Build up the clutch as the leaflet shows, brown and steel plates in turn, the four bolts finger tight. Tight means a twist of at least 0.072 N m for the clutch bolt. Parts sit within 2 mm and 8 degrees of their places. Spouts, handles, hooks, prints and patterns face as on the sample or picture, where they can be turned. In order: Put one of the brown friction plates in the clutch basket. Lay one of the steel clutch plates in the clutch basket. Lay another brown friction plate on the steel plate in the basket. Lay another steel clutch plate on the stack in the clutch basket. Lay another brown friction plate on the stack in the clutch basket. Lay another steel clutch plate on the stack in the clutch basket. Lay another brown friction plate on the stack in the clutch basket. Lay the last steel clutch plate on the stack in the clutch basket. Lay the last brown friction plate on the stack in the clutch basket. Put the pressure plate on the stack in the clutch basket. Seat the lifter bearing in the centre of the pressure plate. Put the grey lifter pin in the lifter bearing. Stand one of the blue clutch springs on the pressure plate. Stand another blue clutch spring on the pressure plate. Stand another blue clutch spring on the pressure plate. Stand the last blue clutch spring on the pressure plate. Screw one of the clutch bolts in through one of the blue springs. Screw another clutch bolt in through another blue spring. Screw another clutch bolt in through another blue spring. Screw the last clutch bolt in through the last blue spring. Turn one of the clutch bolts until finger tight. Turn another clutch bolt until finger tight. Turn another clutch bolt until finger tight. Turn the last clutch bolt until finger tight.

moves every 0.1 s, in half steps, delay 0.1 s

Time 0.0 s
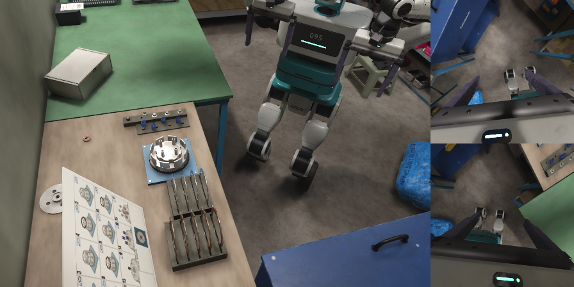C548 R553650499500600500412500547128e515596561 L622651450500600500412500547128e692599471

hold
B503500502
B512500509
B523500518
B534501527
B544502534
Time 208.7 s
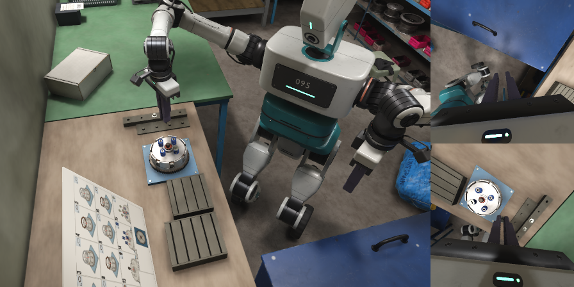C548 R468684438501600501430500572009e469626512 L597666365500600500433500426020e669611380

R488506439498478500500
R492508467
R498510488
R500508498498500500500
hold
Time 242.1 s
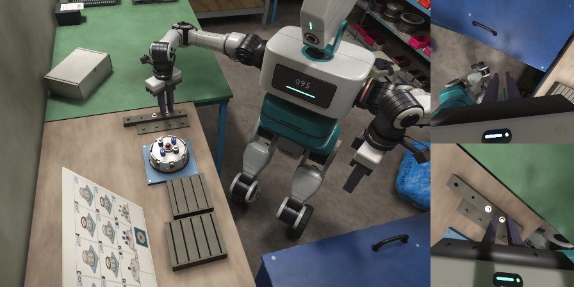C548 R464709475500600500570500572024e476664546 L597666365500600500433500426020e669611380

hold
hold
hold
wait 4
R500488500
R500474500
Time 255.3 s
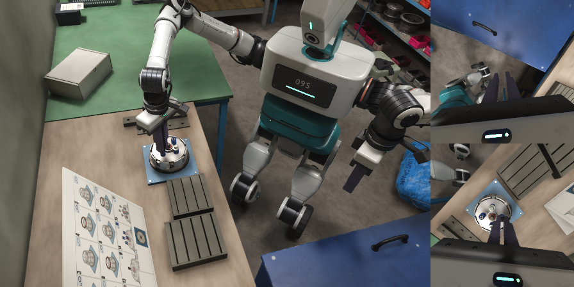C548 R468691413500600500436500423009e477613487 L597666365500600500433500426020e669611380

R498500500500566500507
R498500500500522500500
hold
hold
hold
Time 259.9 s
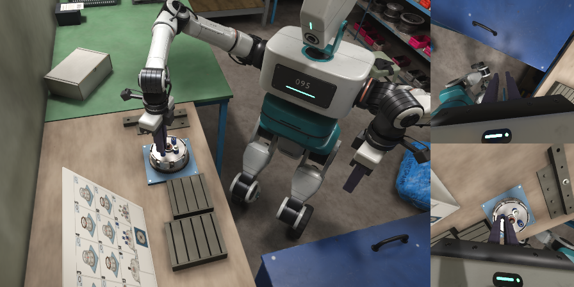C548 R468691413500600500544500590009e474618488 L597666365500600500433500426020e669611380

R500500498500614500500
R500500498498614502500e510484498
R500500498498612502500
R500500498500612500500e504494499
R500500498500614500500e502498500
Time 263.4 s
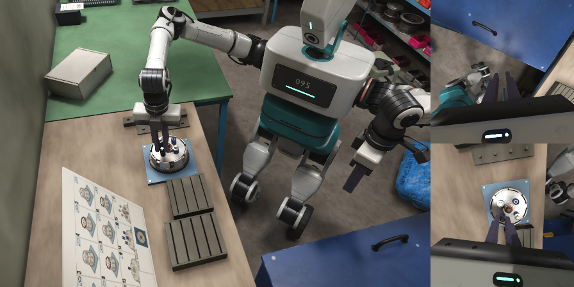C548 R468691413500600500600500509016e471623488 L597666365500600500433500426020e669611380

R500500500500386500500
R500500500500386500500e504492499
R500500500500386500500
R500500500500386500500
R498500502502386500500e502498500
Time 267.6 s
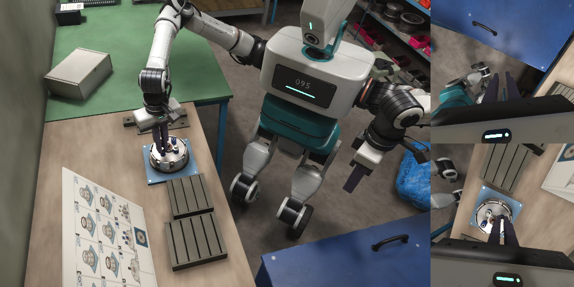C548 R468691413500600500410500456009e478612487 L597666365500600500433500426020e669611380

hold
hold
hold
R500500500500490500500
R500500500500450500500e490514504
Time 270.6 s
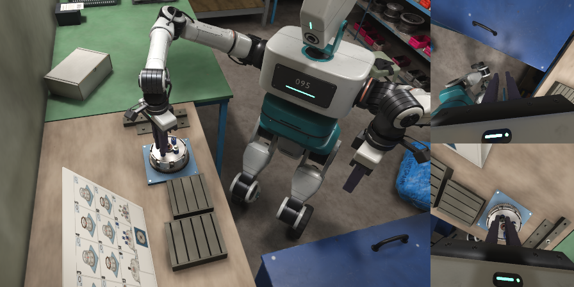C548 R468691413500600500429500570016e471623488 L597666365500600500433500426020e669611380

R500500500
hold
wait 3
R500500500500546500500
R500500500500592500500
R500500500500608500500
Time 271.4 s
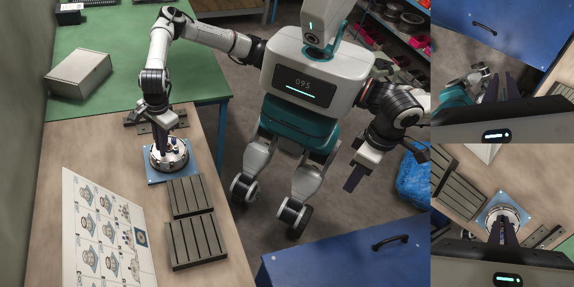C548 R468691413500600500432500574009e471623488 L597666365500600500433500426020e669611380

R500500500500608500500e506490499
R500500500500608500500
R500500500500608500500
R500500500500608500500
R500500498500608500500e508488497
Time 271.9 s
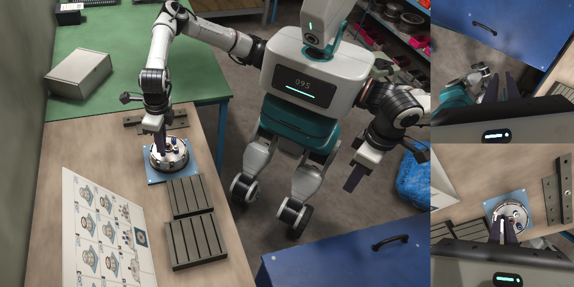C548 R468691413500600500529500596009e474618488 L597666365500600500433500426020e669611380

R500500498500608500500
R500500498500608500500
R500500498498608500500
R500500498498608500500e508488499
R500500498500608500500e500500500
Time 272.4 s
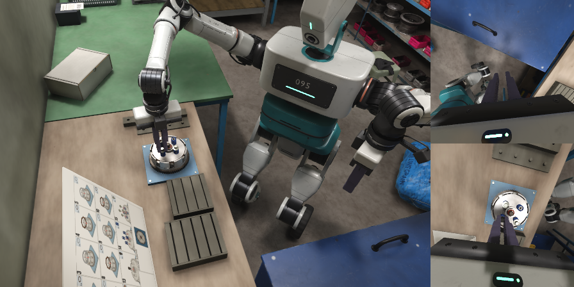C548 R468691413500600500597500524009e477613487 L597666365500600500433500426020e669611380

R500500498500608500500e502498498
R497500496500610502500e498502500
R497500496500610502500
R498500498498608500500e498502502
R498500498498608502500e497504505
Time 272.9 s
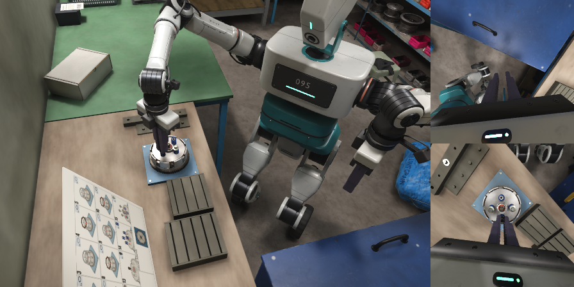C548 R468691413500600501569500428009e477613486 L597666365500600500433500426020e669611380

R498500498500608502500e496504503
R498500498500606500500
R496500499500602500500e500500500
R496500499500594502500e496506503
R496500501500586502500
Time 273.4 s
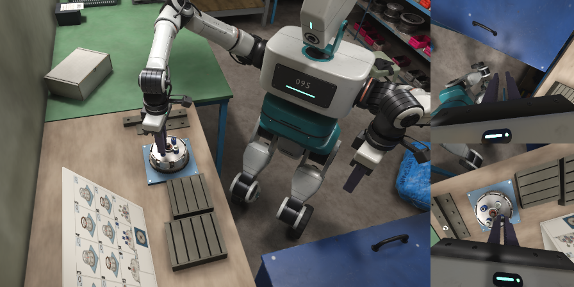C548 R468691413500600500475500403009e477613487 L597666365500600500433500426020e669611380

R496500501500578500500e502498502
R498500500500570500500e496506503
R498500500500560502500
R498500500500536502500
R498500498500512500500
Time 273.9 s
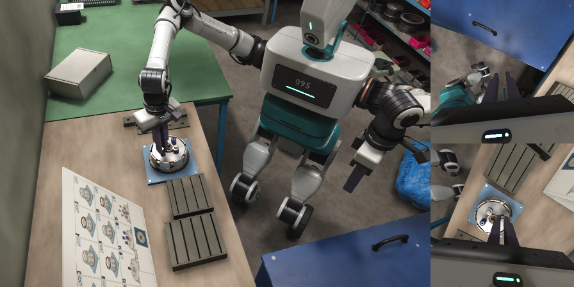C548 R468691413500600500418500442010e477613487 L597666365500600500433500426020e669611380

hold
hold
R500500498500500500510
R500500498500500500507
hold
hold
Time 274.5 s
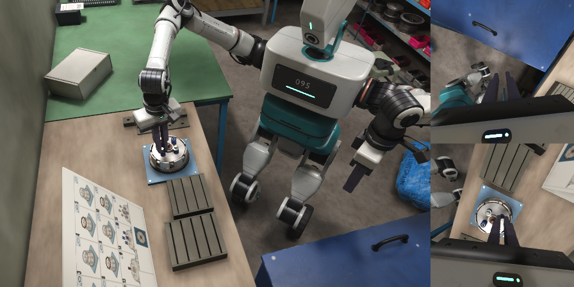C548 R468691413500600500415500447012e477613487 L597666365500600500433500426020e669611380

R500500500
hold
R500496500
R500492500
R499486506500480500500
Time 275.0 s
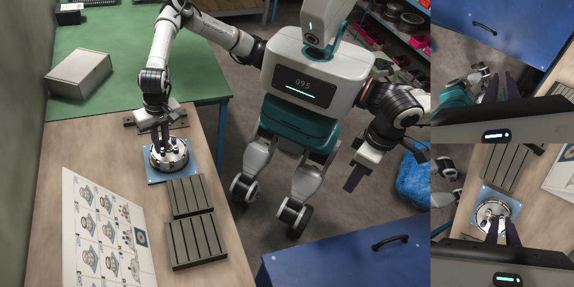C548 R468691413500600500415500447017e477613487 L597666365500600500433500426020e669611380

R496480515500448500500e489508520
R490484538500418500507e481516544
R481494568500400500500e474524571
R475498590500392500500e473530592
R474498598500390500500e478536597
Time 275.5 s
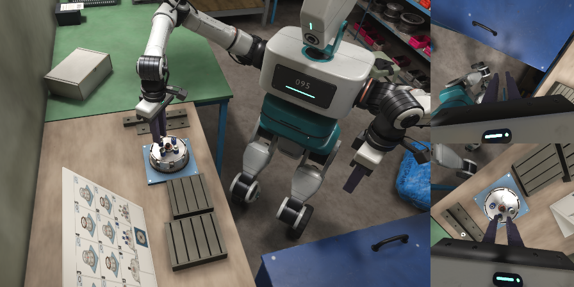C548 R465687424500600500467500406024e473616496 L597666365500600500433500426020e669611380

R475500602500390500500e482546598
R473500602502390500500e488556595
R471504602502390500500
R473510602502388500500
R474526598502390500500
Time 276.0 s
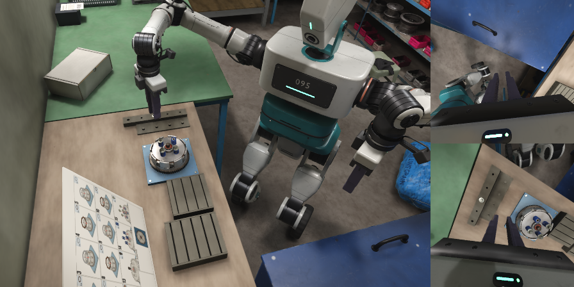C548 R457688452500600499566499425024e469630524 L597666365500600500433500426020e669611380

R475548592502396502500
R480558572502396502500
R488554547502392500500
R494540523502392500500
R497518509502392502500
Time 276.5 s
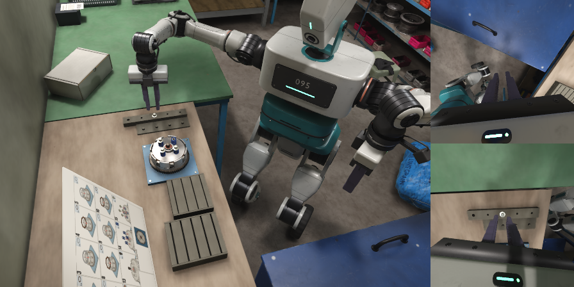C548 R452700471501600499598500518024e472651541 L597666365500600500433500426020e669611380

R500506502502414502500
R500500500500450500500
R500500500500478500500
hold
hold
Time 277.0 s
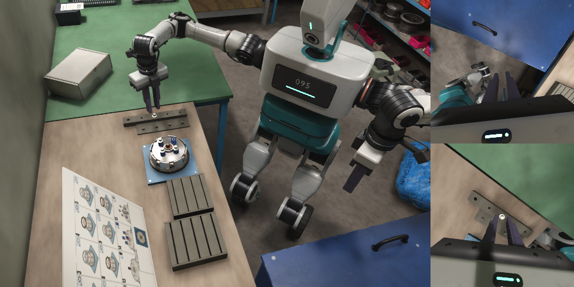C548 R452702472500600500574500567024e473653542 L597666365500600500433500426020e669611380

hold
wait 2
R500506500
R500512500
R500524500
R500530500
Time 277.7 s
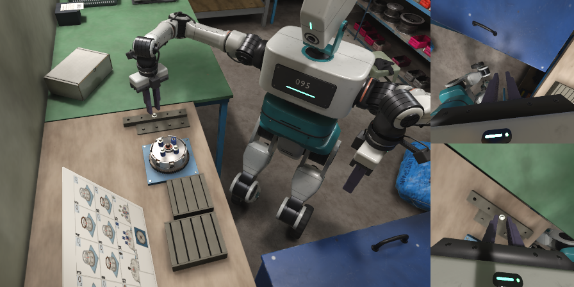C548 R452704472500600500575500567024e473653542 L597666365500600500433500426020e669611380

R502524500
R502514498
R500508498
hold
hold
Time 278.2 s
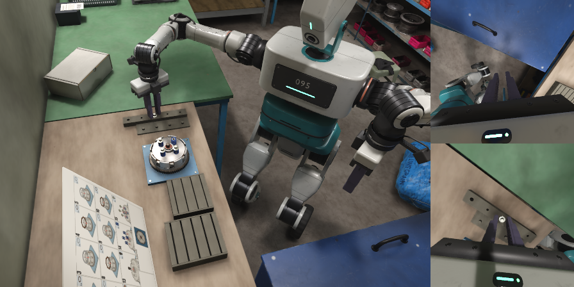C548 R452709472500600500575500567024e473654543 L597666365500600500433500426020e669611380

hold
R500498500500500500476
hold
hold
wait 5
R500490500
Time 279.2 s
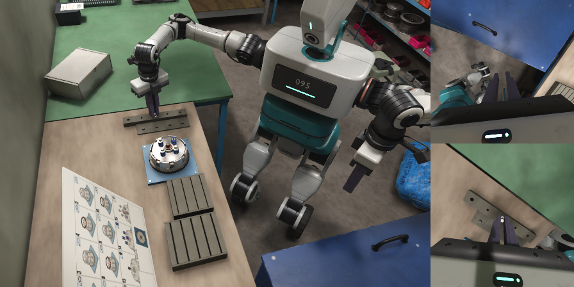C548 R452708472500600500575500567009e473654543 L597666365500600500433500426020e669611380

R500476500
R500446500
R500418500500496500500
R503410495500476500500
R506418487502452500500e492452477
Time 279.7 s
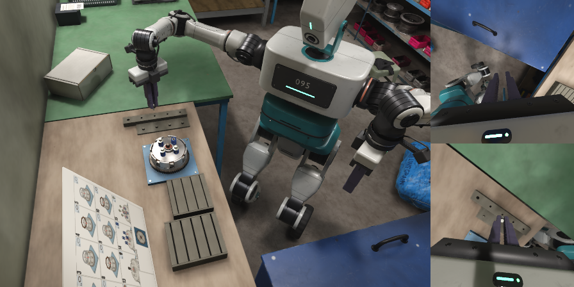C548 R452694472500600500572501569009e472651541 L597666365500600500433500426020e669611380

R518444462502424500500e490448465
R534472437500400498500
R541488418500392500500
R545496409500390500500
R549500406498390498500e494450428
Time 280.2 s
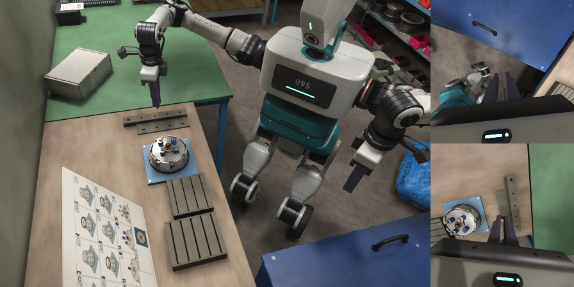C548 R460683456499600501495499600009e470635530 L597666365500600500433500426020e669611380

R549502406498390498500e495464424
R547502407498396498500e498466419
R546502411498408498500e502472418
R536504429498442500500
R524508451498478500500
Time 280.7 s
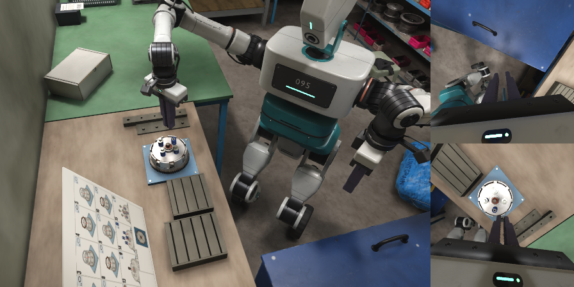C548 R473684431500600501416500555009e469623507 L597666365500600500433500426020e669611380

R512508476
R503508491498500500500
R500506500
hold
R498502500
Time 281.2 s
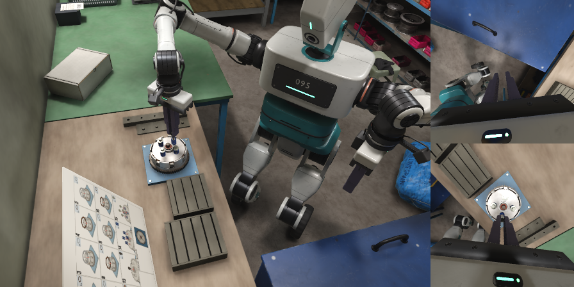C548 R476686426500600500414500551009e470621501 L597666365500600500433500426020e669611380

hold
R500500500
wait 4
R500502500
R500508500
R500512500
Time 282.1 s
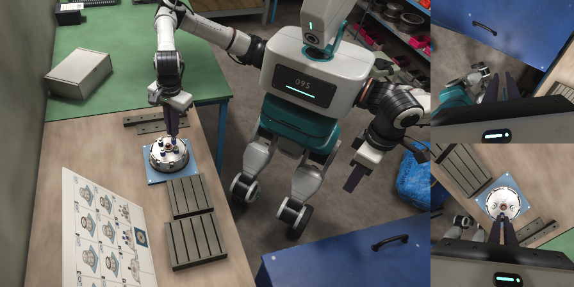C548 R476686426500600500414500551009e470621501 L597666365500600500433500426020e669611380

R500510500
R500506500
hold
hold
hold
R500504500
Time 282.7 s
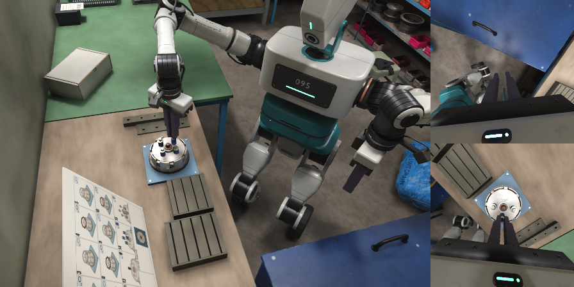C548 R476688426500600500414500551009e470622501 L597666365500600500433500426020e669611380

R500508500
R500510500
R500510500500508500500
R500506500500548500500
R500502500500590500500e504492499
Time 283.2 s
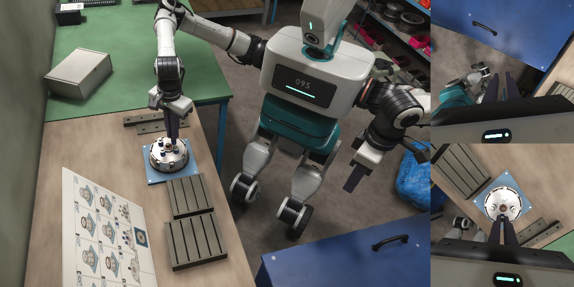C548 R475690426500600500418500557009e470622501 L597666365500600500433500426020e669611380

R500502500500610500500
R502502500500614500500
R502502500500614500500e506488501
R502500500500612500500
R502500498500612500500
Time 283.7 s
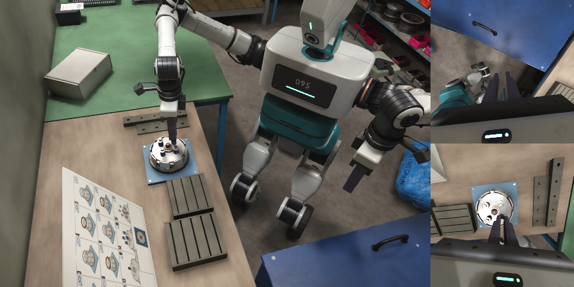C548 R475690427500600500509500600009e471619501 L597666365500600500433500426020e669611380

R502500498498614500500
R502500498498614500500e508486501
R502500498498614500500
R502500498498614500500
R501500496500612500500
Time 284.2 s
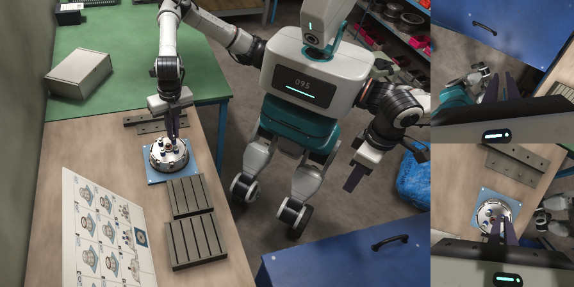C548 R475690427500600500592500538009e474614501 L597666365500600500433500426020e669611380

R499500496500612500500e513480496
R499500496498614500500e508486499
R499500496498614500500e502494502
R499500496498614502500e502496500
R499500496498614502500e500500500
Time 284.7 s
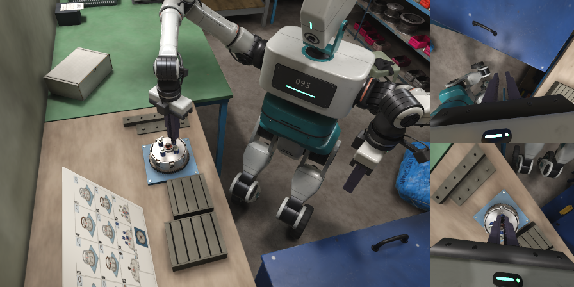C548 R476690427501600501577500436009e477609500 L597666365500600500433500426020e669611380

R497500496498612500500e498504500
R497500496500612500500e500500500
R498500498500614502500e500500500
R498500498500614502500e502498500
R498500498500614500500e498502500
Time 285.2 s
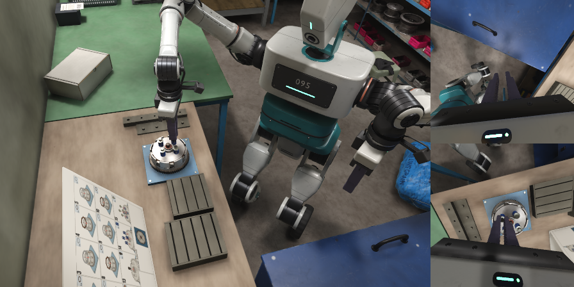C548 R476690427500600500479500402009e477609500 L597666365500600500433500426020e669611380

R498500498500614500500e502496500
R498500498500606502510
R498500500500566502507
hold
R498500500500502500500
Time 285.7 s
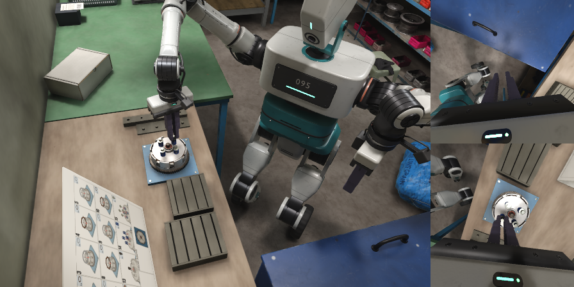C548 R476690426500600500413500451009e479607500 L597666365500600500433500426020e669611380

hold
hold
R502500500500492500500
R500500500500452500500e489516504
R500500500500408500500
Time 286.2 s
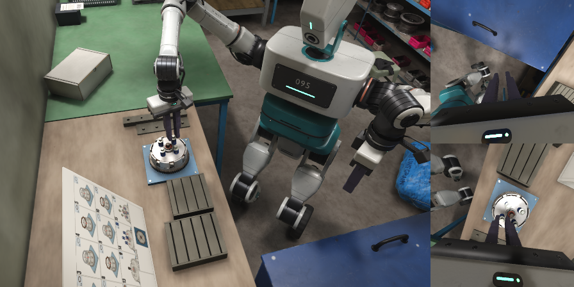C548 R476690426500600500417500444016e479607500 L597666365500600500433500426020e669611380

R500500500500390500500
R500500502500386500500e483526505
R500500500500386500500
R500502500500388500500
R500500500500388500500e486522502
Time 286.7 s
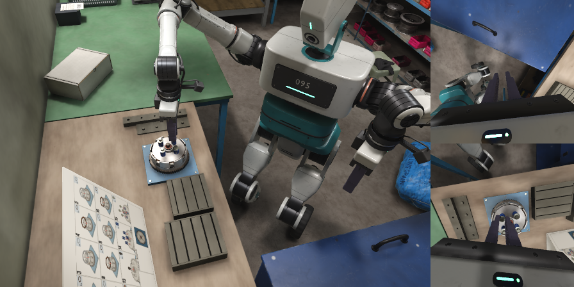C548 R475690426500600500507500400016e475613501 L597666365500600500433500426020e669611380

R500500500500386500500
R498500500500386500500
R500500500500386500500e490520502
R500500500500386500500
R500502500500386500500
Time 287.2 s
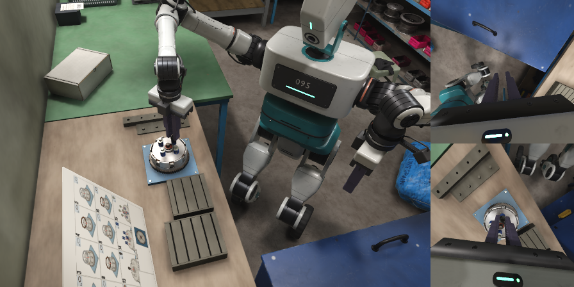C548 R476690426500600500592500461016e471618501 L597666365500600500433500426020e669611380

R500500500500388500500e492518499
R500500500502388500500
R500500500500386500500
R500500500500386498500
R500500500500386500500
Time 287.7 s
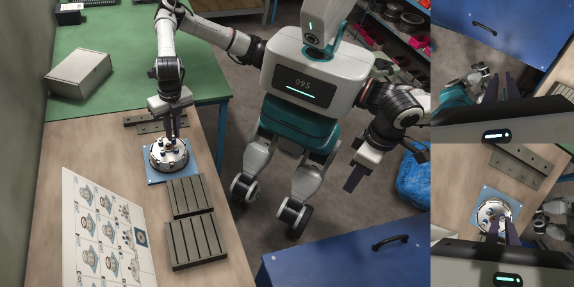C548 R475690426500600500577500563016e470622501 L597666365500600500433500426020e669611380

R500500500500386500500
R502500500500386500500e504490499
R500500500500388500500
R500500500500388500500
R500500500502386500500e502498498
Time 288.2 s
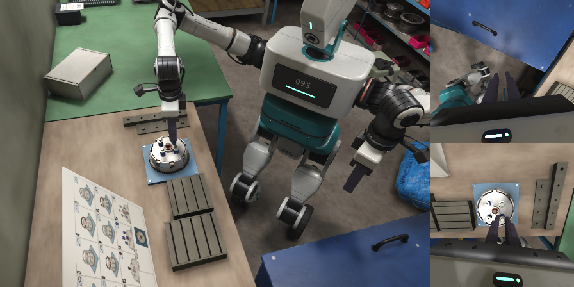C548 R476690426500600500480500598016e470622502 L597666365500600500433500426020e669611380

R500500500502386500500
R500500500500394500484
R500500500500434500500
R500500500500478500500
hold
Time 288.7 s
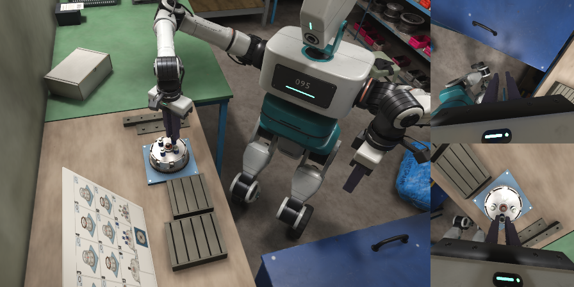C548 R475690426500600500414500550016e469623501 L597666365500600500433500426020e669611380

hold
hold
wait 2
R500500500500548500500
R500500500500596500500
R500500500500612500500e504490501
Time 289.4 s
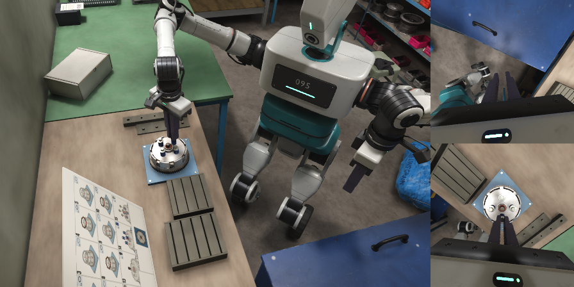C548 R475690426500600500429500571009e470622501 L597666365500600500433500426020e669611380

R500500500500614500500
R500500500500614500500
R500500500500614500500
R500500500500614500500e508486499
R500500500500612500500
